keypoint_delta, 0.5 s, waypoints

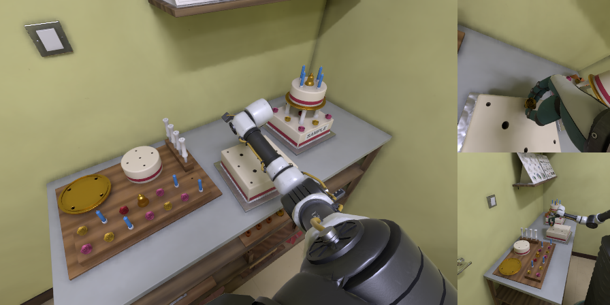R 74 587 684, 0 100 0, -5 0 100, 20, tips 15 29 124, 24 64 125, 6 63 125, -10 42 56, -22 42 51. Base. Head -41 44. Camera 717, 0 70 72, 100 0 0

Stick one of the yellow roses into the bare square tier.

R501514500499499515500499485t502513497i499494498m500494498r500500500l501499501 B500500500 E500500
